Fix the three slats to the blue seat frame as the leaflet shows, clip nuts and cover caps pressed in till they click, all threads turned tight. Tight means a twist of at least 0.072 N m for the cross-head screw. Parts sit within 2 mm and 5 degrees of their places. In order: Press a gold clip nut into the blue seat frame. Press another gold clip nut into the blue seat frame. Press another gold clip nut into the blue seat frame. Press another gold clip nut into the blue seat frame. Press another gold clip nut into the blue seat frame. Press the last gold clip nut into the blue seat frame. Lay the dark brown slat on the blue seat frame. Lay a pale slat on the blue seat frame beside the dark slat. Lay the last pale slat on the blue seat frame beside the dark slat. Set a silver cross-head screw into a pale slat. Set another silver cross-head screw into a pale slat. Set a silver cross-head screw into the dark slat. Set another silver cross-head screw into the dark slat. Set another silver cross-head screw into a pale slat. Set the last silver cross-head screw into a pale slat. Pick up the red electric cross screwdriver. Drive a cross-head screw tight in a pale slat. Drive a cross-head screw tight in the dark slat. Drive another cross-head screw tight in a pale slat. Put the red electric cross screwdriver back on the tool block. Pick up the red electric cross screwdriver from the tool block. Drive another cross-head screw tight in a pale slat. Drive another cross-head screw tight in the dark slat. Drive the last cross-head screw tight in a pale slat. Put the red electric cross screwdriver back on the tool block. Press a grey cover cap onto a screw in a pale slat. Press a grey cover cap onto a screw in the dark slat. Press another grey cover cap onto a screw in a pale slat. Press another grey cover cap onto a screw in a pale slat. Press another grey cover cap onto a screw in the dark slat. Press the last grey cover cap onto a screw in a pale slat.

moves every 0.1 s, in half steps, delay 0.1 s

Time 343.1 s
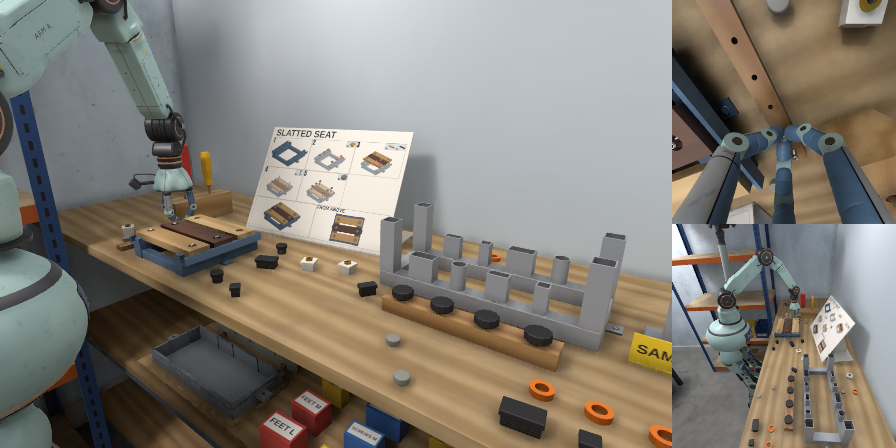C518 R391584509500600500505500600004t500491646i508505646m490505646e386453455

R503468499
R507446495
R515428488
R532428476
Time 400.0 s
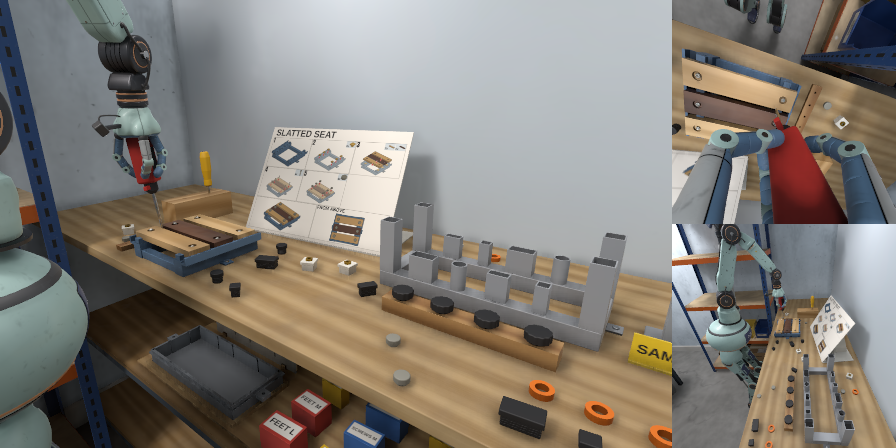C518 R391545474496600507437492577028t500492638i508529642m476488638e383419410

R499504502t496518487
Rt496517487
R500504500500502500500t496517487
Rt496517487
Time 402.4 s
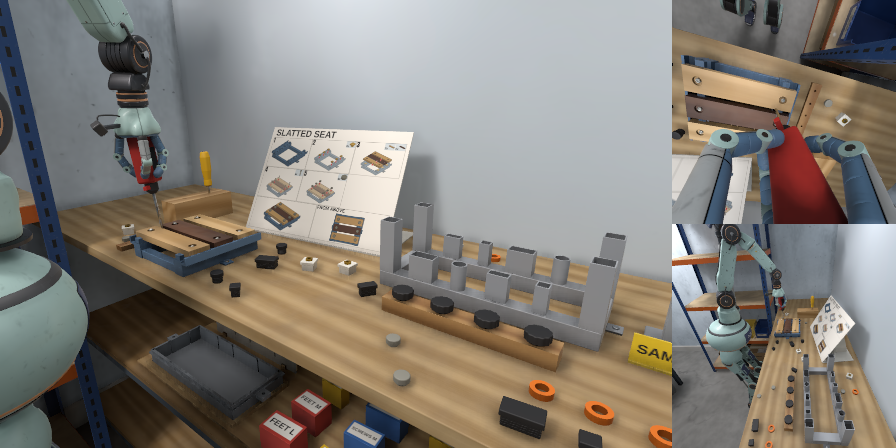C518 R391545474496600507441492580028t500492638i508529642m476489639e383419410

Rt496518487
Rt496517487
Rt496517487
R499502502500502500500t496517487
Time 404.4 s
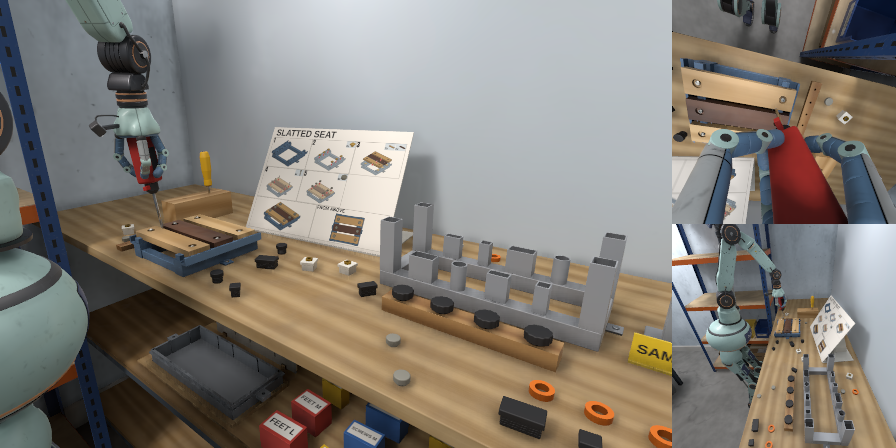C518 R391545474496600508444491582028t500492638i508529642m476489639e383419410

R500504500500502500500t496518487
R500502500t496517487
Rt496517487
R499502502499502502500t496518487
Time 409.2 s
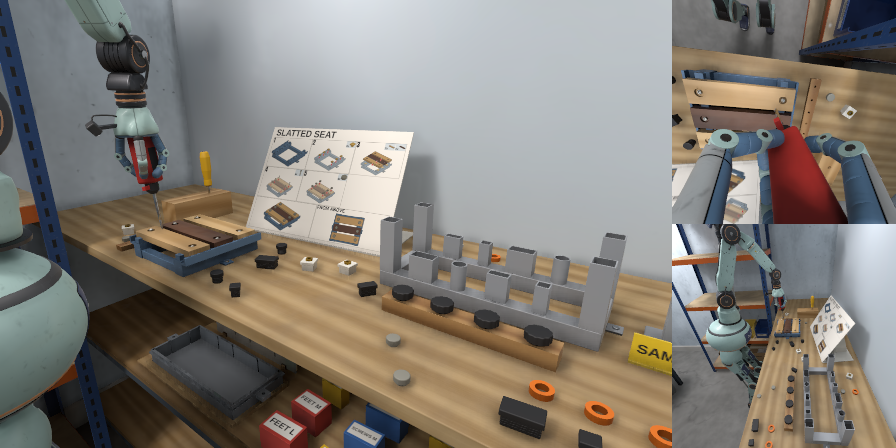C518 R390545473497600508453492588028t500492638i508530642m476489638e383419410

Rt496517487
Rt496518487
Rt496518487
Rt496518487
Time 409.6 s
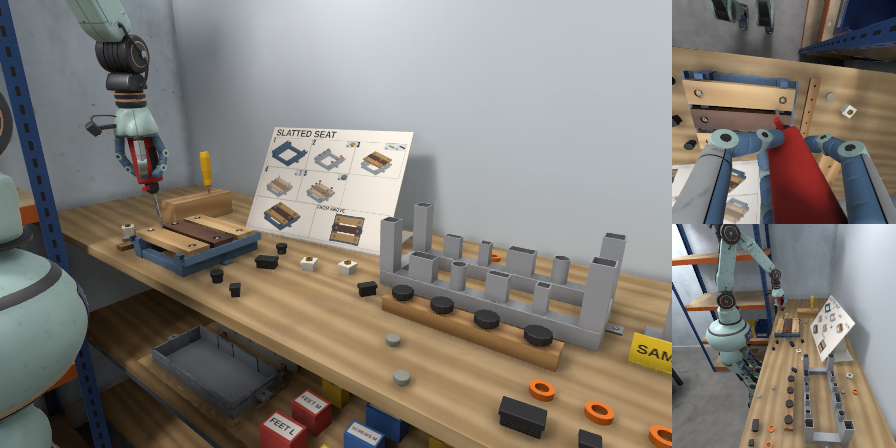C518 R390545473497600508454491588028t500492638i508529642m476489638e383419409

Rt496518487
Rt496518487
Rt496518486
R499504502500498500500t496518486
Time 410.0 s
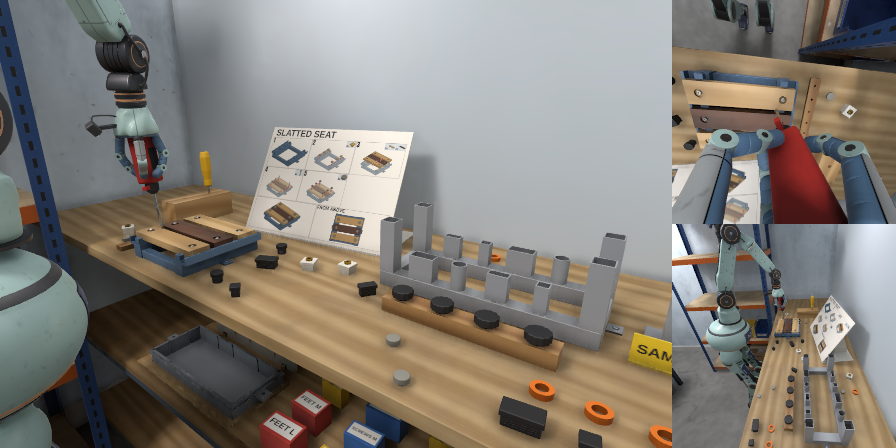C518 R390545473497600508454491588028t500492638i508529642m476489639e383419409

R499504502500490500500t496518487
R501504503499484502500t496518487
R501504503499488502500t496518487
Rt496518486
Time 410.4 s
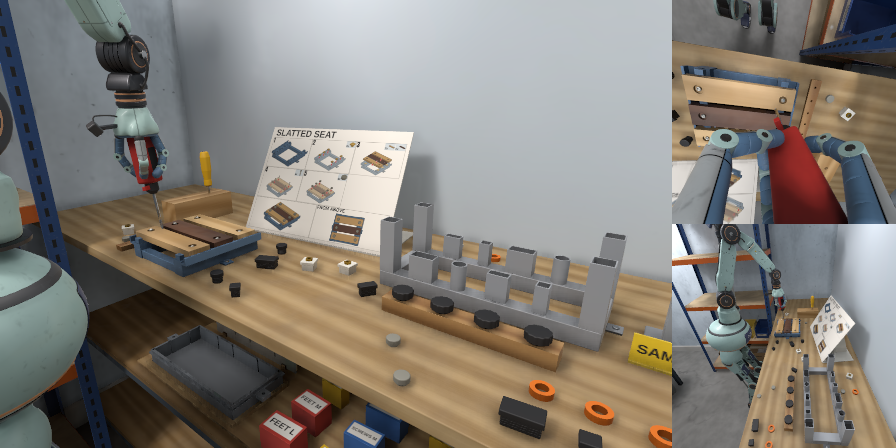C518 R391545473496600508447492585028t500492638i508530642m476488638e383419410

R499504502t496518486
Rt496518486
Rt496518487
R499504502502504501500t496518487
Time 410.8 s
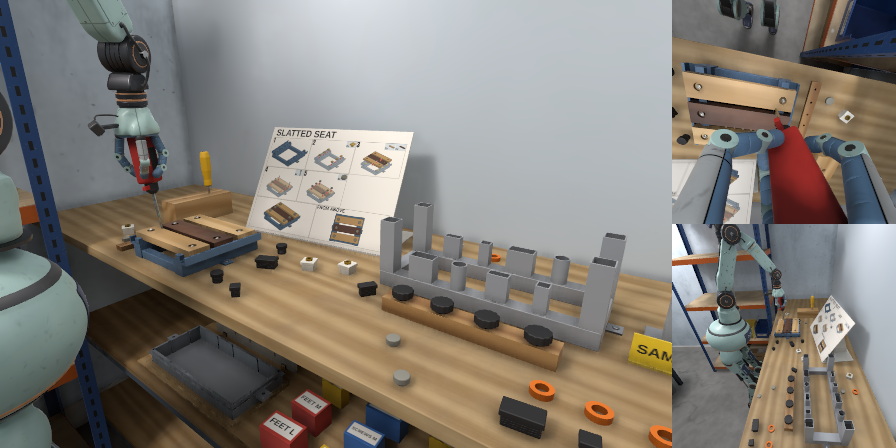C518 R391545473496600507446492584028t500492638i508530642m476488638e383419410

R499504502502510501500t496518487
R500504500502512501500t496518487
Rt496518487
Rt496518487
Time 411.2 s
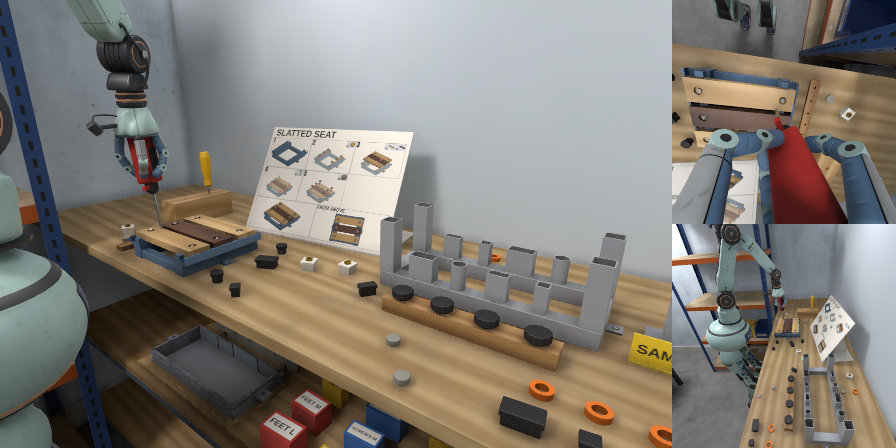C518 R390545473496600508452492587028t500492638i508530642m476489638e383419410

Rt496518487
R501504503t496518487
Rt496518487
Rt496518487
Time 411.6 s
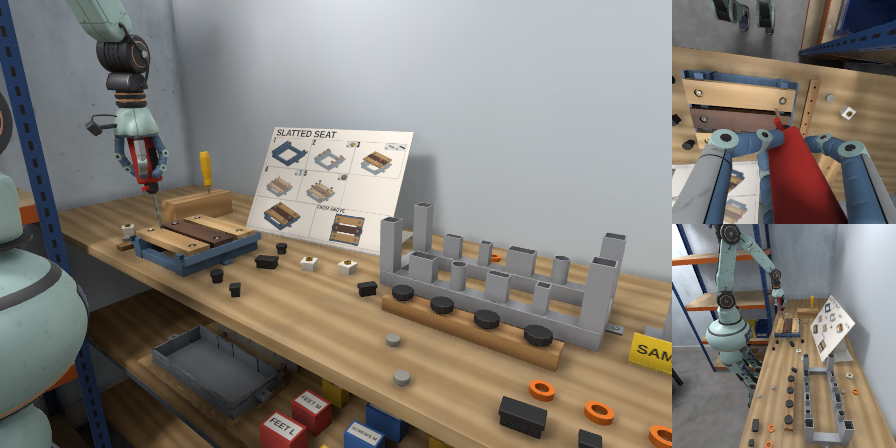C518 R390545473496600508452491587028t500492638i508530642m476489638e383419410

Rt496518487
Rt496518487
Rt496518487
Rt496518487
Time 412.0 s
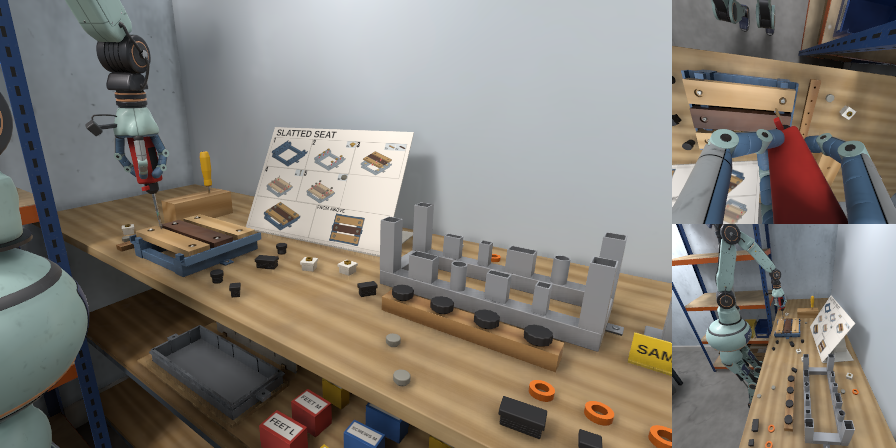C518 R390545473496600508452492587028t500492638i508530642m476489638e383419410

Rt496518487
Rt496518487
Rt496518487
Rt496518487
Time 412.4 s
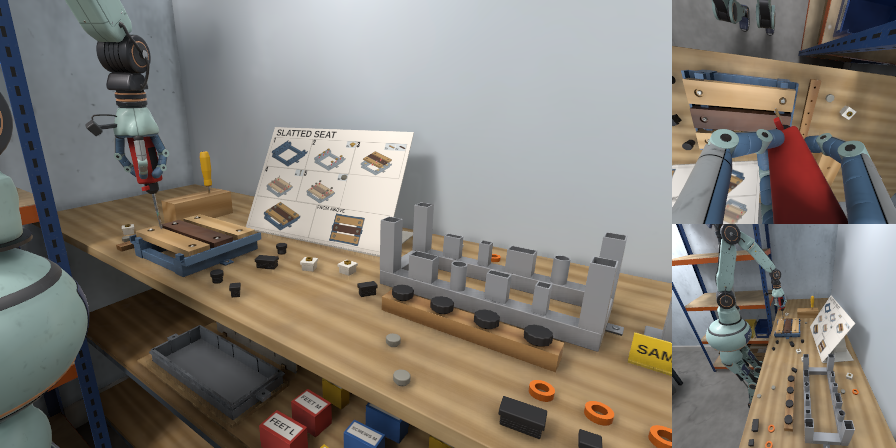C518 R390545473496600507452492587028t500492638i508530642m476489638e383419410

Rt496518487
Rt496518487
Rt496518487
Rt496518487
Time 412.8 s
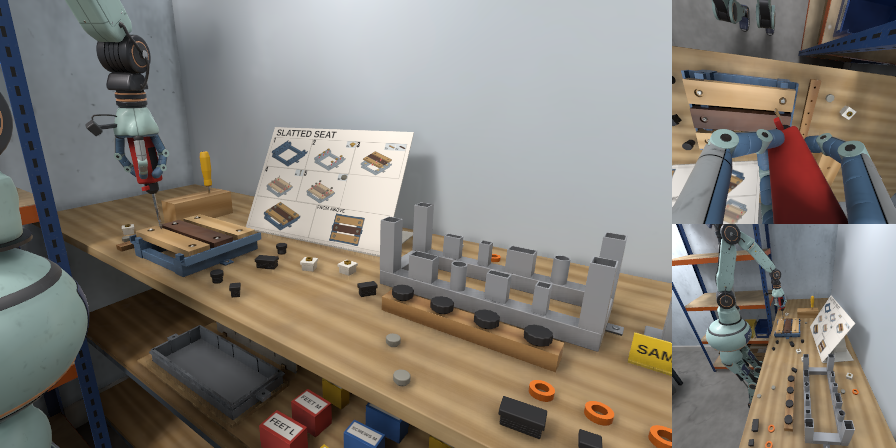C518 R390545473496600507452492587028t500492638i508530642m476489638e383419410

Rt496518487
Rt496518487
Rt496518487
Rt496518487
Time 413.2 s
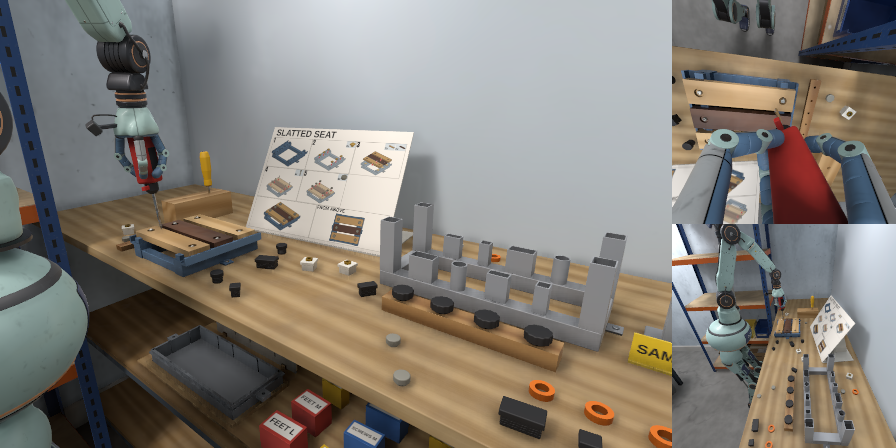C518 R390545473496600507452492587028t500492638i508530642m476489638e383419410

Rt496518487
Rt496518487
Rt496518487
Rt496518487
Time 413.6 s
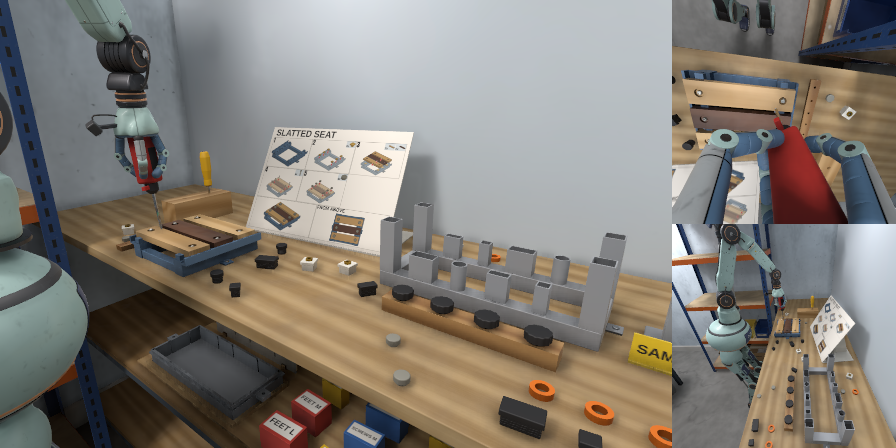C518 R390545473496600507452492587028t500492638i508530642m476489638e383419410

Rt496518487
Rt496518487
Rt496518487
Rt496518487
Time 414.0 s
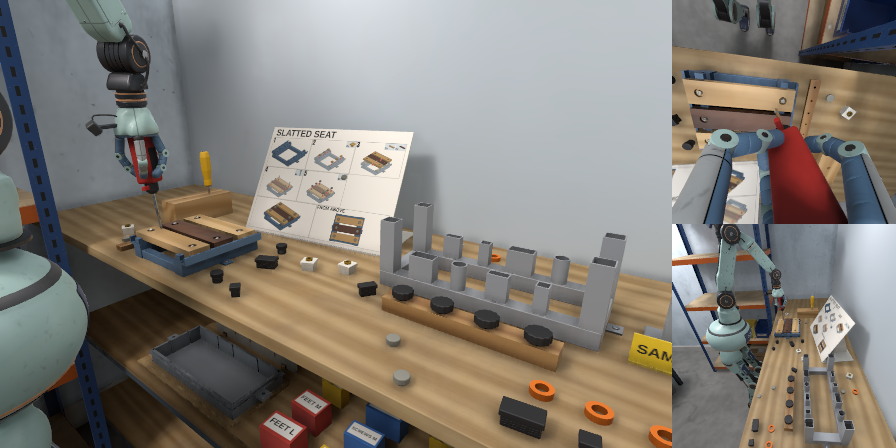C518 R390545473496600507452492587028t500492638i508530642m476489638e383419410

Rt496518487
Rt496518487
Rt496518487
Rt496518487
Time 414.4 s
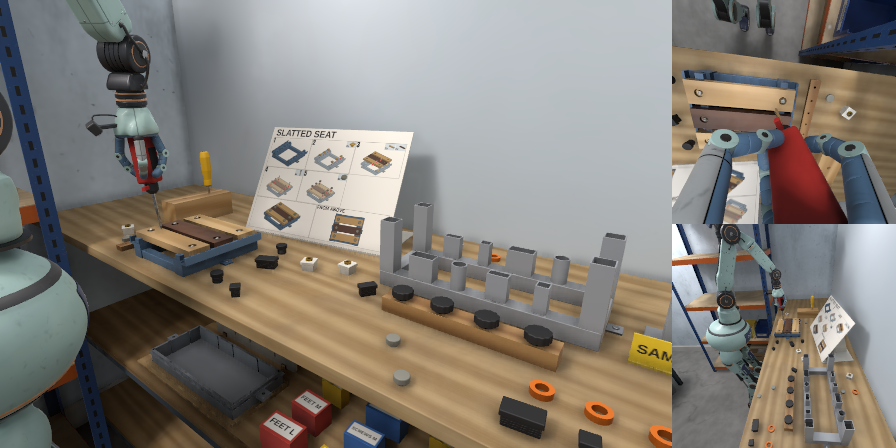C518 R390545473496600507452492587028t500492638i508530642m476488638e383419410

Rt496518487
Rt496518487
Rt496518487
Rt496518487
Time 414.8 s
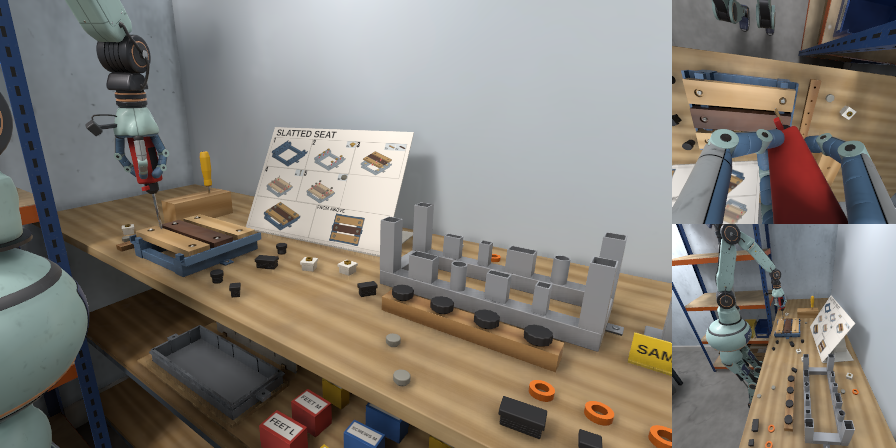C518 R390545473496600507452492587028t500492638i508530642m476489638e383419410

Rt496518487
Rt496518487
Rt496518487
Rt496518487
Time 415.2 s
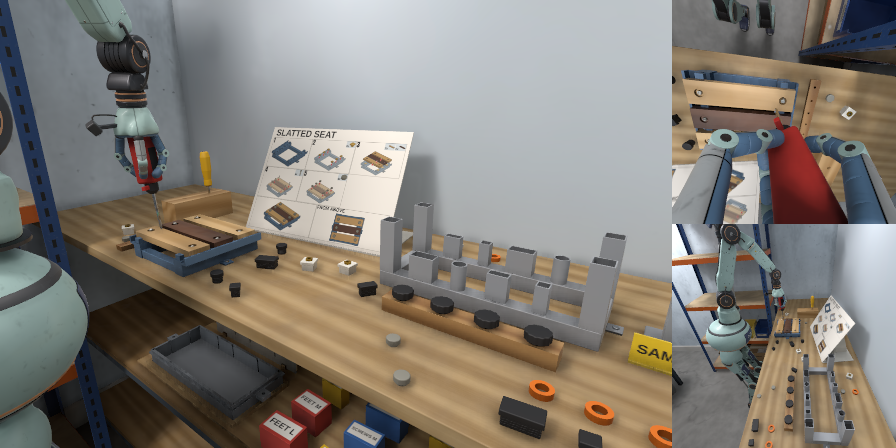C518 R390545473496600507452492587028t500492638i508530642m476489638e383419410

Rt496518487
Rt496518487
Rt496518487
Rt496518487
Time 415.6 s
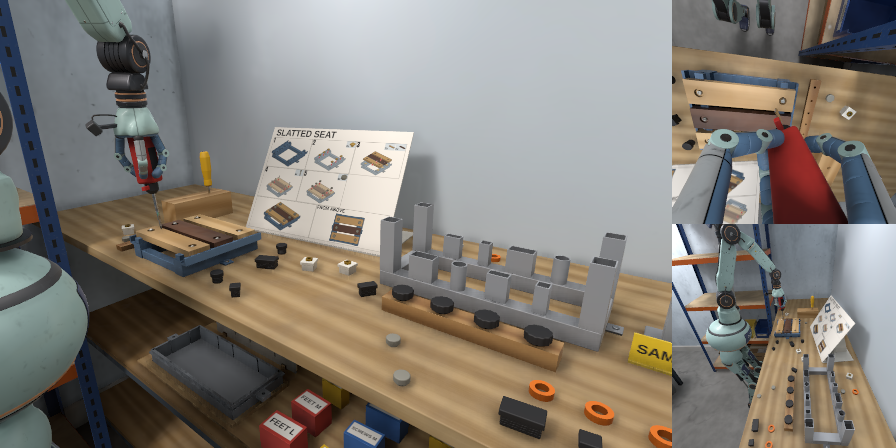C518 R390545473496600507452492587028t500492638i508530642m476488638e383419410

Rt496518487
Rt496518487
Rt496518487
Rt496518487
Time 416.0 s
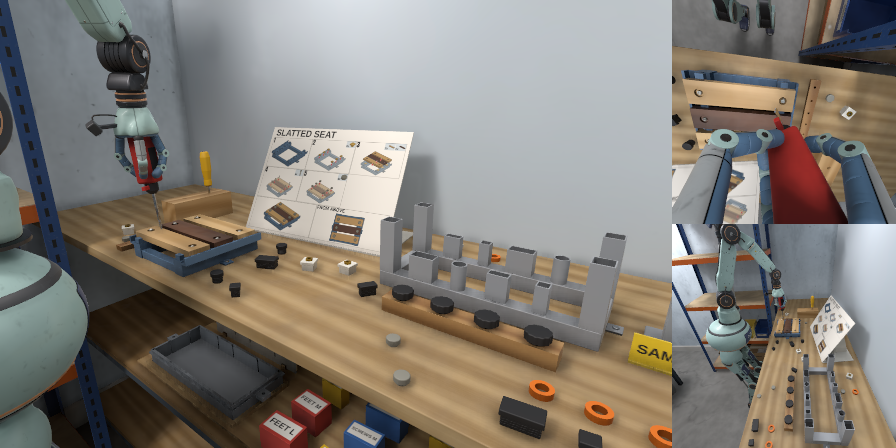C518 R390545473496600507452492587028t500492638i508530642m476489638e383419410

Rt496518487
Rt496518487
Rt496518487
Rt496518487
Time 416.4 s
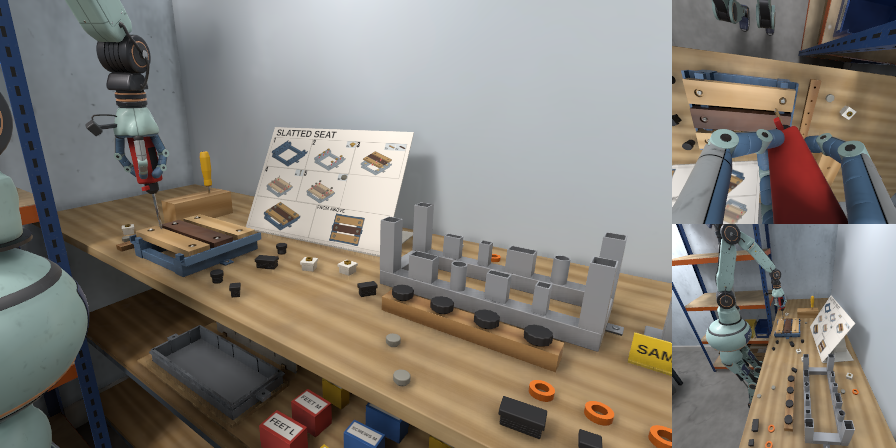C518 R390545473496600507452492587028t500492638i508530642m476488638e383419410

Rt496518487
Rt496518487
Rt496518487
Rt496518487
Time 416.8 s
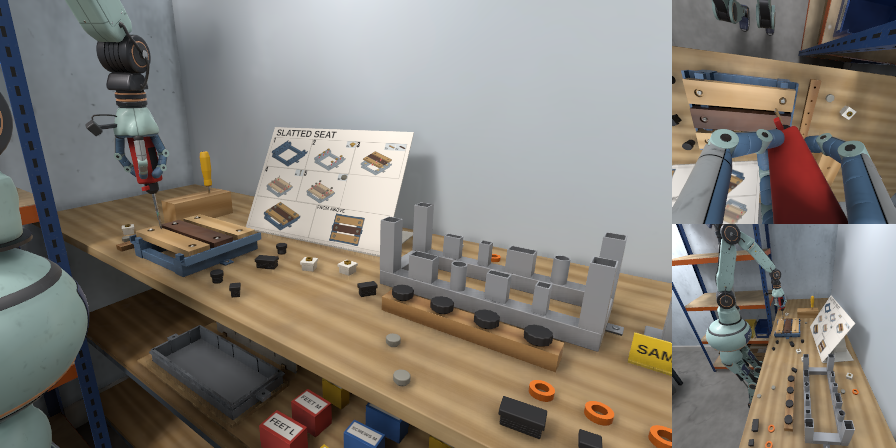C518 R390545473496600507452492587028t500492638i508530642m476488638e383419410

Rt496518487
Rt496518487
Rt496518487
Rt496518487
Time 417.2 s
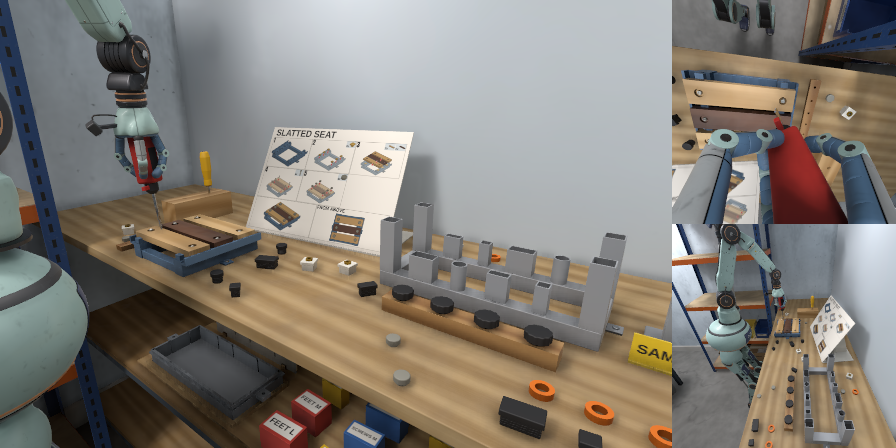C518 R390545473496600507452492587028t500492638i508530642m476489638e383419410

Rt496518487
Rt496518487
Rt496518487
Rt496518487
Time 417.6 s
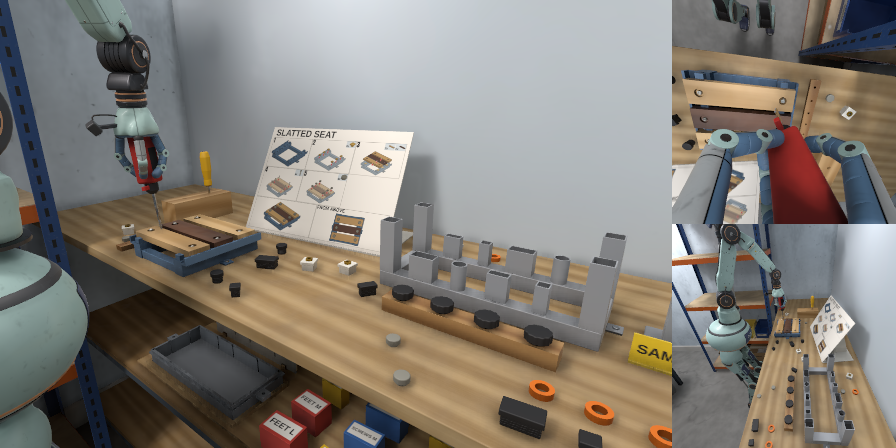C518 R390545473496600507452492587028t500492638i508530642m476489638e383419410

Rt496518487
Rt496518487
Rt496518487
Rt496518487
